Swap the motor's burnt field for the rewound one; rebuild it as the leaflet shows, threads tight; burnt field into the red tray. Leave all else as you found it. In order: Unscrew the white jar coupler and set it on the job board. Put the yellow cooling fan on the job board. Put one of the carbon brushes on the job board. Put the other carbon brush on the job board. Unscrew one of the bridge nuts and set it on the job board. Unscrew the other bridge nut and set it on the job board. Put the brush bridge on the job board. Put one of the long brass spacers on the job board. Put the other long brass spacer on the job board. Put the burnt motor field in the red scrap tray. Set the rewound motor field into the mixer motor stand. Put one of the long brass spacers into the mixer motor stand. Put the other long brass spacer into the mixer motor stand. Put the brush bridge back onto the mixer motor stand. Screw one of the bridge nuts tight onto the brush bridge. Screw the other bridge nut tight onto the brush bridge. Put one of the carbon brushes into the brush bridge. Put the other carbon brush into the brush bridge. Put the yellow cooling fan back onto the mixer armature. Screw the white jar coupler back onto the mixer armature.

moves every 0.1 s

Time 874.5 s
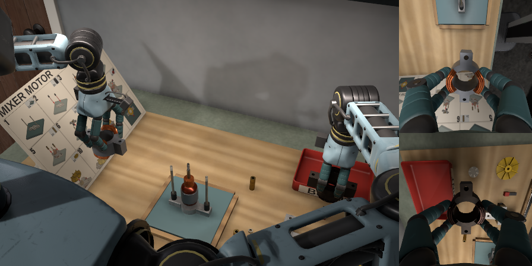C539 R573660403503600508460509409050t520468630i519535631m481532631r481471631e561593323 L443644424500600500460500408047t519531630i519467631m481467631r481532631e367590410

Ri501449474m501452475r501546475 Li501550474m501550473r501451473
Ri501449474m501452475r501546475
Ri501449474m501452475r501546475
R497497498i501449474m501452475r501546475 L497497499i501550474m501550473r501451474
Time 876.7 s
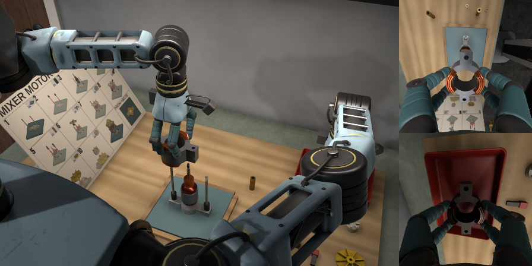C539 R583677427507598519462520410050t519468630i519534631m481532631r481471631e547606348 L487637409498600501463500407047t519531630i519467631m481467631r481532631e409585406

Rt499533488i502449474m502452474r502546475 L515498492i502550474m502550473r502451474
Ri502449474m502452474r502546475 Li502550474m502550473r502451474
Ri502449474m502452474r502546475 Li502550474m502550473r502451474
Ri502449473m502452474r502546474 Li502550474m502550473r502451474
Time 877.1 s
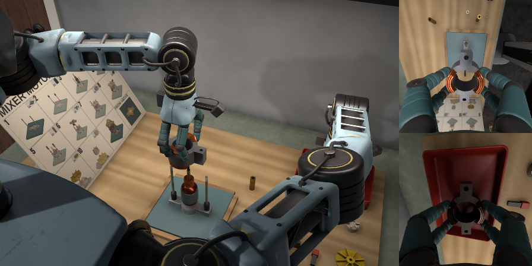C539 R583677427508598519462520410050t519468630i519534631m481532631r481471631e546606348 L490637408499600501463501407047t519531630i519467631m481467631r481532631e413585405

Ri502449473m502452474r502546474 Li502550474m502550473r502451474
R498499497t499517496i501471492m501473492r501526492 L500501498i502550474m502550473r502451474
Rt500499500i500500501m500500501r500500501 L502508498i502550474m502550473r502451474
Rt500498500i500502500m500502500r500498500 L504515497i502550474m502550473r502451474
